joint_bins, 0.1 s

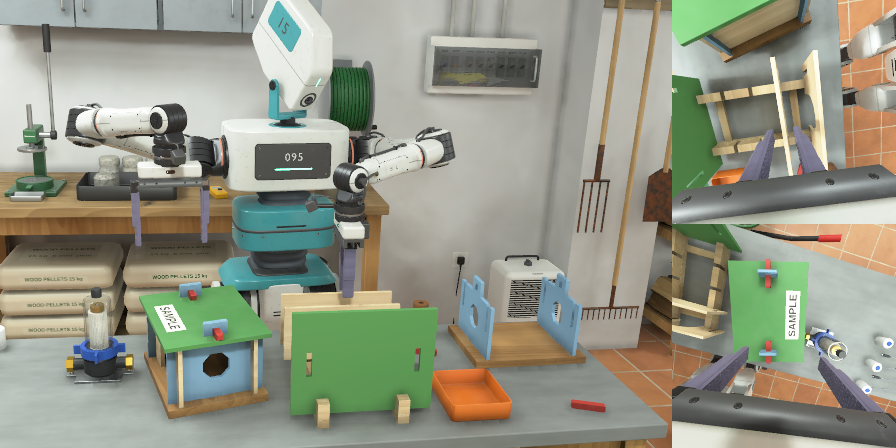R joints 132 62 -115 103 -69 99 -141, 419 -335 1111, 0 0 -100, 0 -100 0, 128. L joints 104 16 -103 85 104 -82 -32, 486 47 990, 0 0 -100, -99 13 0, 36. Torso joints 390. Base. Camera 1951 -443 1592, -92 29 -28, 29 96 4

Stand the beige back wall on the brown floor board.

128 128 128 128 128 128 128 255 126 128 127 128 127 129 128 72 128 128 128 128
